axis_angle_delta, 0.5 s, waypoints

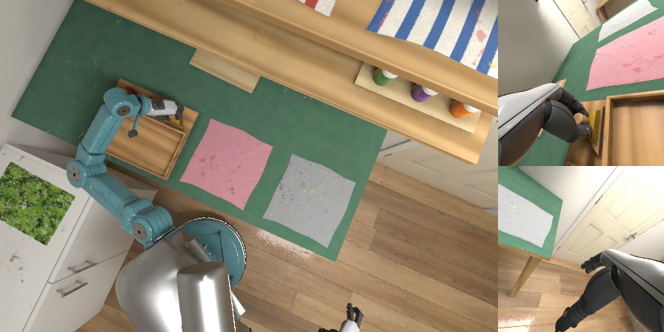R 403 -325 996, 0 0 -100, 100 0 0, 96, tips 15 -12 123, 21 106 124, 4 106 125. L 361 526 907, 1 -3 -100, -94 34 -2, 14, tips 15 -32 124, 21 -60 125, 4 -61 125. Base. Camera 405 133 1932, 7 9 -99, 80 -60 0

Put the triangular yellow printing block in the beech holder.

right position: 0.0 0.0 0.0
left position: 0.0 0.0 -1.0; rotation: 0.16 0.96 -0.23 0.2; gripper: 0.1; thumb: 0.1 -0.9 -0.3; index: -0.1 0.6 -0.2; middle: 0.0 0.3 -0.1
base: 0.0 0.0 0.0
